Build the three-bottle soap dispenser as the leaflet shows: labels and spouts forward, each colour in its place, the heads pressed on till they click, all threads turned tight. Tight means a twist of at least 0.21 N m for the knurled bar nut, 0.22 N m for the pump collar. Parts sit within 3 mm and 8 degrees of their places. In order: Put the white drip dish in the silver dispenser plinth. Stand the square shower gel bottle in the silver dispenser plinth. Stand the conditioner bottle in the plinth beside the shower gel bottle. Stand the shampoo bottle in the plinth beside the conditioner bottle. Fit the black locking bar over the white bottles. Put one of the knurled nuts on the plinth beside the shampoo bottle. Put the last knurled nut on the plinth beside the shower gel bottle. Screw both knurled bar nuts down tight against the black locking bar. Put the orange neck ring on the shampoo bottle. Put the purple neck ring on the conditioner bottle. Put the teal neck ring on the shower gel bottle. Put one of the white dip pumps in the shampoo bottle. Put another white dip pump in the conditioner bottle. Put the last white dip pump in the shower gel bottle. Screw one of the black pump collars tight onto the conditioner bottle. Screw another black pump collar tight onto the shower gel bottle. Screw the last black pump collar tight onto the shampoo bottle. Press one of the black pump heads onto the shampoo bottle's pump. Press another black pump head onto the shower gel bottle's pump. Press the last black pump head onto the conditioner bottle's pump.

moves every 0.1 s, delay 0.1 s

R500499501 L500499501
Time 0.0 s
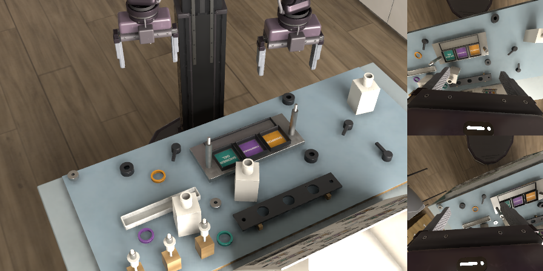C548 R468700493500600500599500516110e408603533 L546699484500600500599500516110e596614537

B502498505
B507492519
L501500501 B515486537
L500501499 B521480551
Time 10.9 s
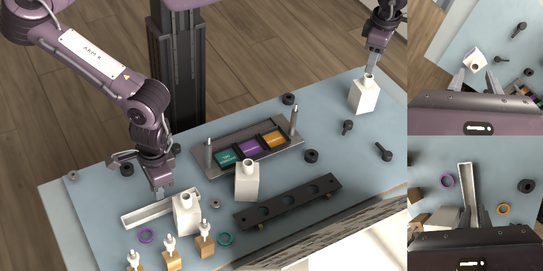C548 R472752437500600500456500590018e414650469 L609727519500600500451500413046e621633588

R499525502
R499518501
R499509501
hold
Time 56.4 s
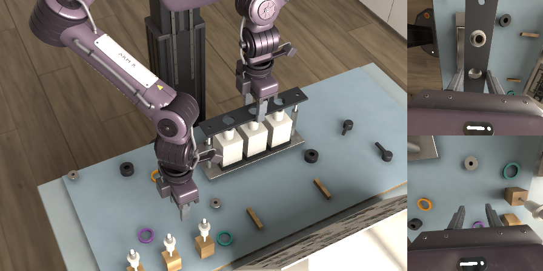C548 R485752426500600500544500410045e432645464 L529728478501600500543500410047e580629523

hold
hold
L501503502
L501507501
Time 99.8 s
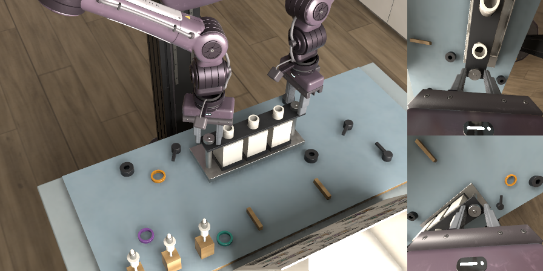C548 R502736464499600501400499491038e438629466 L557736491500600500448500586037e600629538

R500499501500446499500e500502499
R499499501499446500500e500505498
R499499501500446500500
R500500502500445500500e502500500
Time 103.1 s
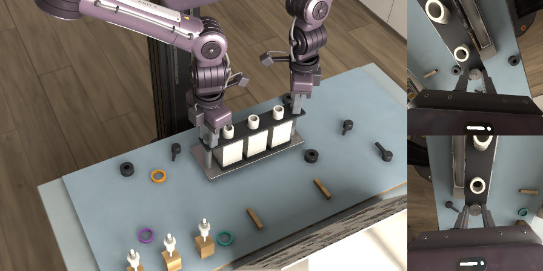C548 R502736464500600500541500409027e436633465 L557736491500600500527500596026e597623538

R500500501500555500500 L499500502500538499500
R500500501500554500500 L499500502500524500500
R500500501500554500500
R500500501500554501500e500508498
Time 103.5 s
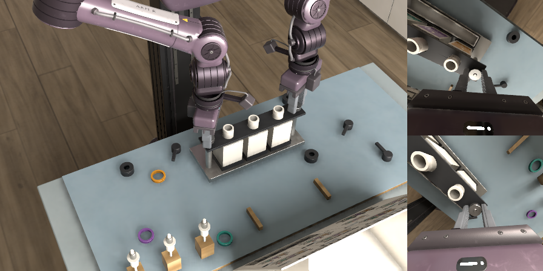C548 R502736464500600500461500408027e434637464 L557736491501600499566500575026e594620537

R499500501500554501500
R499500500500554500500
R499500500499555500500e500508499
R499500500499554501500e504499499
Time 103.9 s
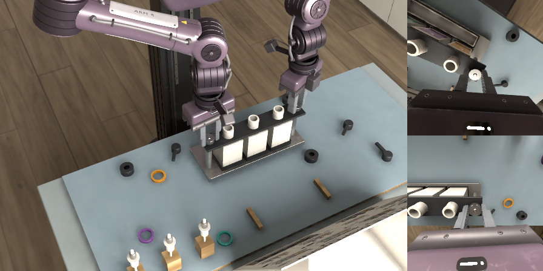C548 R502736464500600501406500467027e433641464 L557736491501600499566500575026e594620537

R499500500500554501500e505496500
R499500500500554501500
R499500500499555501500e503502499
R499500500499555501500e504497499
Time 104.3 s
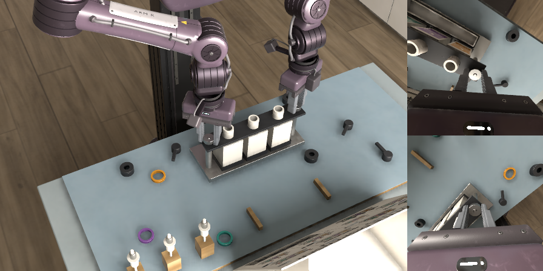C548 R502736464500600501412500547027e433641464 L557736491501600499566500575026e594620537

R498500500500554501500
R498500500500554501500e504499500
R498500501500555501500e504496500
R498500501500554501500
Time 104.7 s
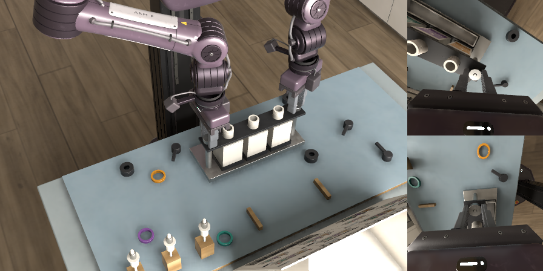C548 R502736464500600500475500597027e433640464 L557736491501600499566500575026e594620537

R498500501500554501500e502504499
R498500501500554501500e505496500
R498500501500555501500
R498500501500555500500
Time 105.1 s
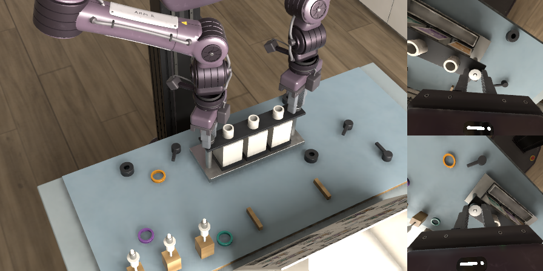C548 R502736464500600500555500584027e433640464 L557736491501600499566500575026e594620537

R498500501500550500511e499508499 L499500502501500500512
R498500501500531501500
R499500501500511501500
hold
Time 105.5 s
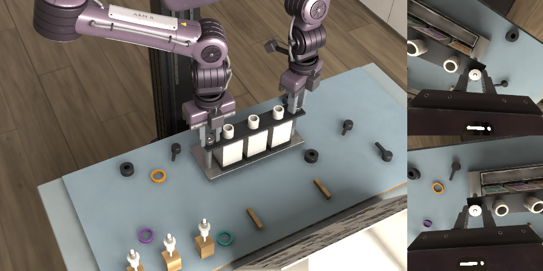C548 R502736464499600500592500539038e433642464 L557736491501600500566500575029e594620537

R500499502
hold
R500499501500496499500 L501499500499496500500
R500499501500480499500 L501499501499482500500
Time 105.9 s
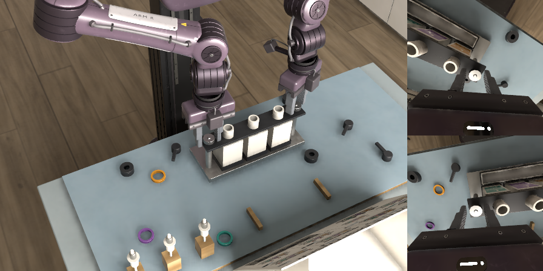C548 R502736464500600500592500540038e432642464 L556736491501600500566500575038e594620537

R500499501500462500500e504494500 L500499502500466500500
R500499502500454500500 L500500501500459500500
R501499501500453500500e505492500 L500500500499458500500e505510500
R500500501500452500500 L500499501499457500500
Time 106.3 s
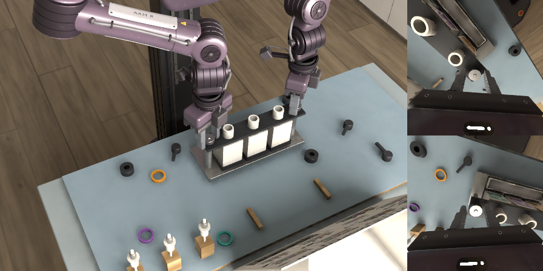C548 R502736464500600501556499583038e433639464 L557736491501600500521500598038e597624538

R500499501499452500500 L500499502500457500500
R500499502500453500500e505492500 L500500502500458500500
R500499501500453500500 L500500501500461500500
R500500501500452499500e505490502 L500499501499476500500
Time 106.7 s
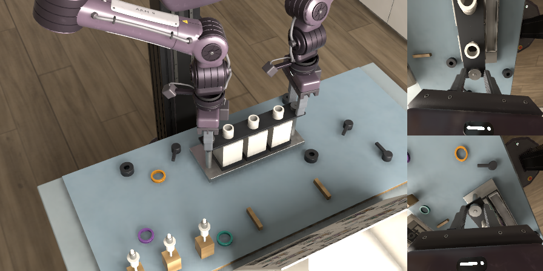C548 R502736464499600500487500599038e435636464 L557736491501600500458500591038e600628538

R500500501500452500500 L500500501499492500500
R500498501500452500500 L500499501500499500500
R499499502500453500500
R499500501500453499500e505491502
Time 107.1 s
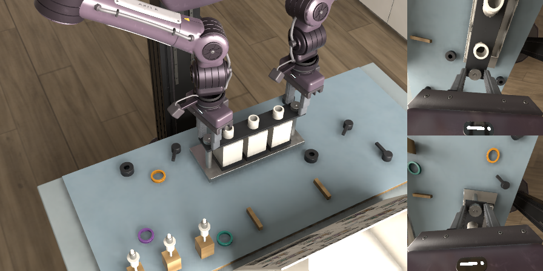C548 R502736464500600501424499565038e436632465 L557736491501600500445500584038e600629538

R500499501500456499500
R500499501500472500500
hold
hold
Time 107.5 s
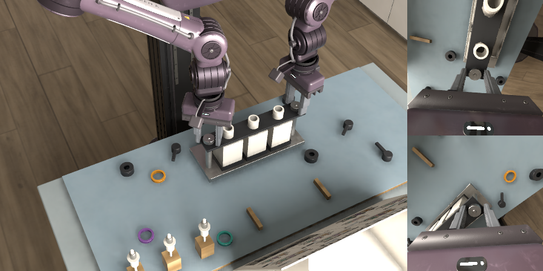C548 R502737464500600501402500519038e438630466 L557736491501600500445500584038e600629538

R500499501500500500478 L499499501500500500477
hold
hold
hold
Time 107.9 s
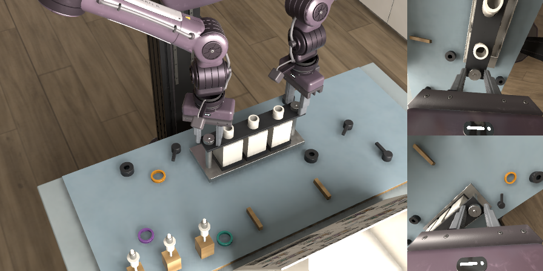C548 R502736464500600501402499518038e438630466 L557736491501600500445500584028e600629538

L500500502
hold
R499499502499503500500
R499499502499518500500
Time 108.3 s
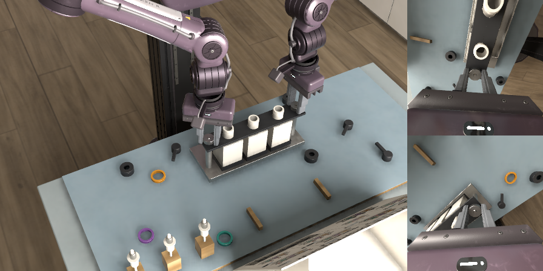C548 R502736464500600500402500519026e437630466 L557736491501600500445500584027e600629538

R499499502500533500500
R499499502500540500500
R499499502500541500500e500507498
R500499502500541500500
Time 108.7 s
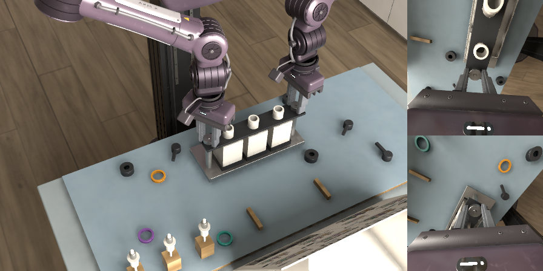C548 R502736464500600500422500563026e436633465 L557736491501600500445500584027e600629538

R500499502500541500500
R500499501500541500500
R500499501500538500500e501505499
R500499501500523500500
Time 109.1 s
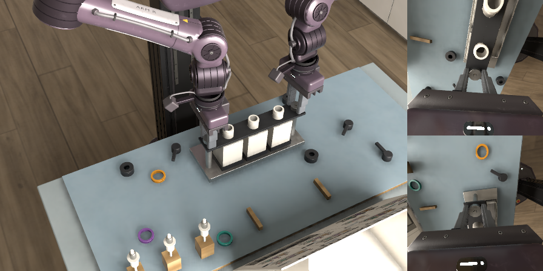C548 R502736464500600500473500596026e435636465 L557736491501600500445500584027e600629538

R500499501500508500500
hold
hold
R500499501500511500500
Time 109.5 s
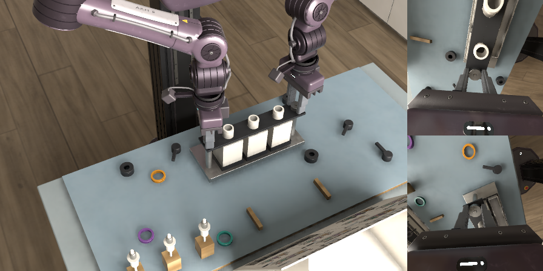C548 R502736464500600500487500599026e434636465 L557736491501600500445500584027e600629538

R500499501500522500500
R500499501500526500500
R500499501500526500500
R500499501500526500500
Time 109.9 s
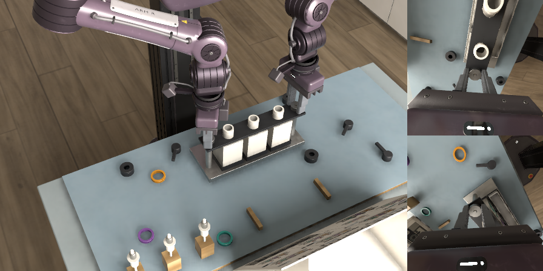C548 R502737464500600500519500598026e434639464 L557736491501600500445501584027e600629538

R500499501500526500500e502503499
R500499501500526500500
R500499500500526500500
R500499501500500500500 L500499501
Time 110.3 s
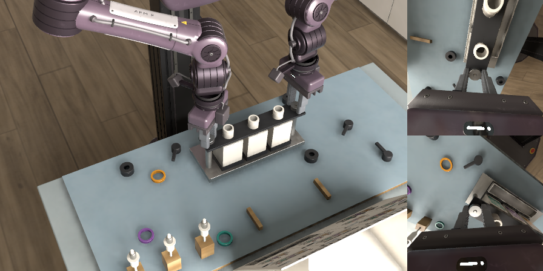C548 R502737464500600500554500584027e433640464 L557736491501600500445501584027e600629538

hold
hold
hold
hold
R499499502500501500500
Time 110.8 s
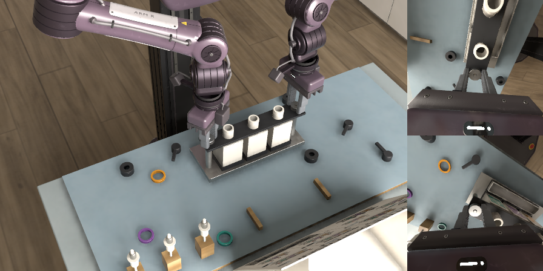C548 R502736464500600500551500586026e433640464 L557736491501600500445500584027e600629538

R499499502500513500500
R499499502500525500500
R500499501500520500500e501502499
hold
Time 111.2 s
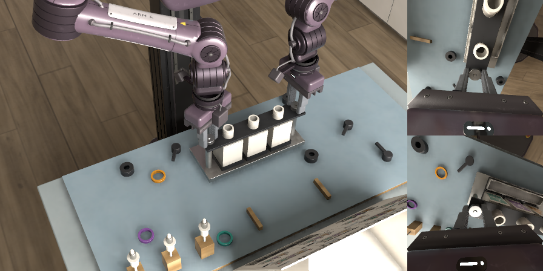C548 R502736464500600500569500572027e433641464 L557736491501600500445500584027e600629538

hold
hold
L500499501500511500500
L500499501500522500500
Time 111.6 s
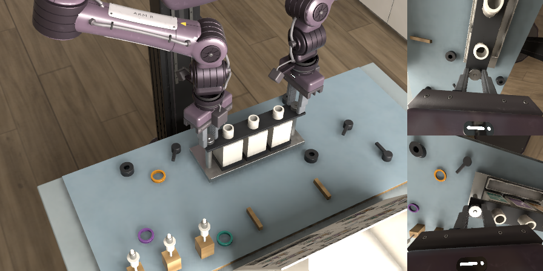C548 R502736464500600500570500571027e433641464 L557736491501600500451501587027e600628538

L500499501500526500500
L500499501500526500500
L500499501500527500500
L500499501500527500500
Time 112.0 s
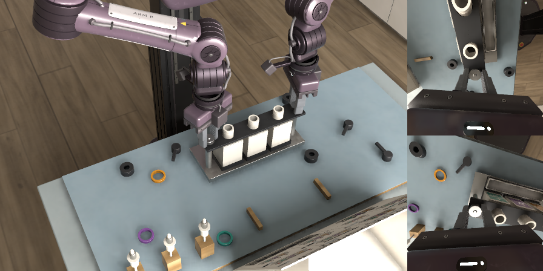C548 R502736464500600500570500571027e433641464 L557736491501600500488500599027e599626537

L500499501500527500500
L500500501500525500500
L500500501500519500500
L500500501500513500500
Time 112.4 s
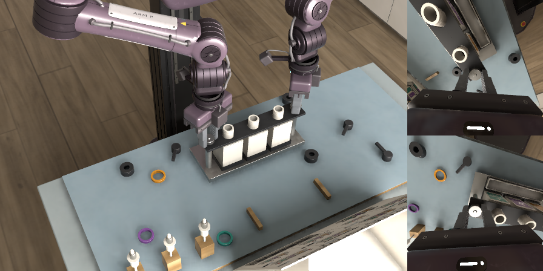C548 R502736464500600500570500571027e433641464 L557736491500600500523500597026e597624537

L500500501500510500500
L500500501500509500500
L499500501500510500500
L499500501500510500500
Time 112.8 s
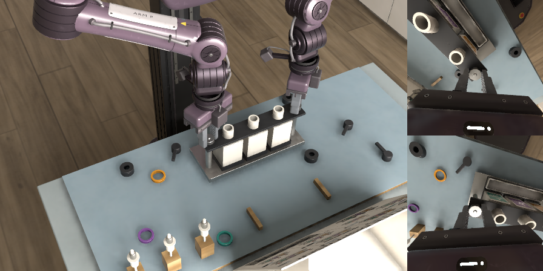C548 R502736464500600500570500571027e433641464 L557736491500600500536500593027e597623537

R500499501 L500500501500498500500
hold
hold
hold
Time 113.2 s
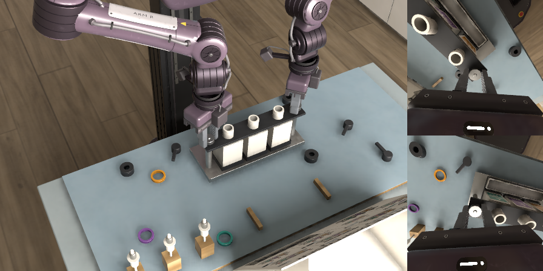C548 R502736464500600500570500571027e433641464 L557736491500600500535500594026e597623537

hold
R500499501500512500500 L500499501500511500500
R500499501500524500500 L500499501500522500500
R499500501500528500500 L500499501500528500500
R499500501500526500512 L500499501500527500512
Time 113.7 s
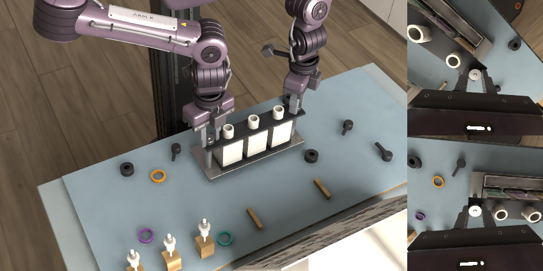C548 R502736464500600500587500549027e432643464 L557736491500600500558500582027e596621537

R499500501500516500500 L500499501500516500500
L499499501500506500500
hold
R500499502
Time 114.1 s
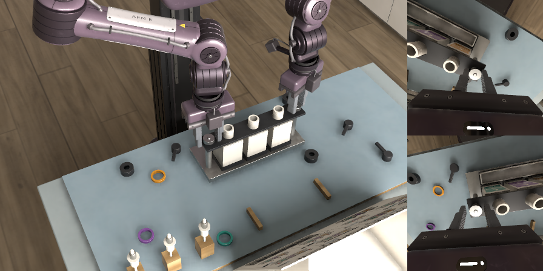C548 R502737464500600500593500536039e432644464 L557736490500600500569500572034e595620537

L500500502
R499496502500499500500e502495500 L501497502500499500500
R497483501500495500500e501480503 L503482501500492500500
R492471500500489500503e493473506 L508469500499484500500
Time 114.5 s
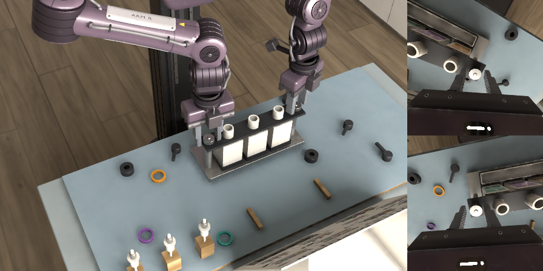C548 R501734464500600500592500539039e432640464 L557733490500600500566500575039e595619538

R477477497500483500500e480476510 L523480500499476500500
R462491494500478500509e468486513 L536500499500470500508
R457506492500476500500e464500513 L542516497500468500500e520522509
R458515491500476500506 L543522495500468500513e523531509
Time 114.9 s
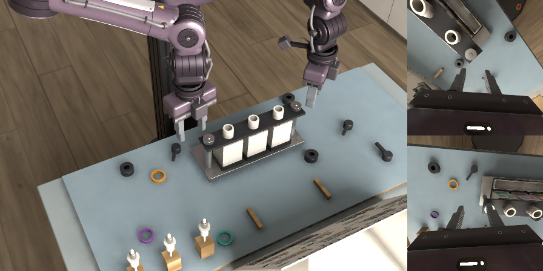C548 R487729461501600500576499566048e418634470 L571731489500600499529501596040e603621545

R461523493500476501500 L542524497500468500500e522536509
R466529494500476501500 L542524498500467500500e517531508
R475534497500476500500e486522504 L541524499500468500500
R482536498499478500500e492529501 L537524498499470500500
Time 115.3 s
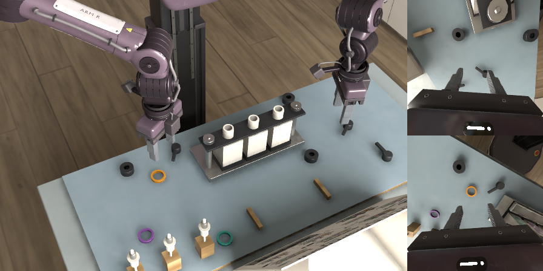C548 R473742458500600501547499588054e407641474 L589742488500600500479500598052e611634549

R490534499499484500500e499523498 L525525498499477500500e506524501
R496527500499490500500e504515496 L513524500500485500500e504525499
R499514501499495500500e505509497 L505515501500493500500e501517497
R500503502 L501504501
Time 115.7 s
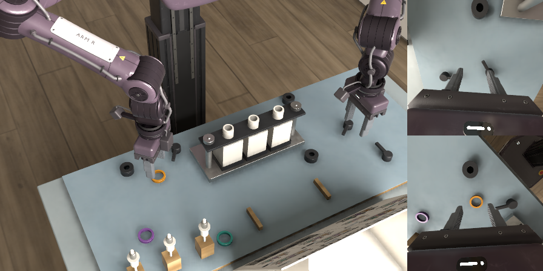C548 R470753458500600500531500595054e407648474 L597751487499600500455499589052e613643549

R500499502500500500500
hold
L500499501
hold
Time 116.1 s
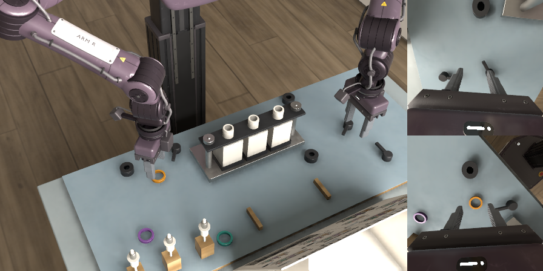C548 R470753458500600500531500595054e407648474 L597751487500600500456500590052e613643550

R501499500
hold
hold
R500499501
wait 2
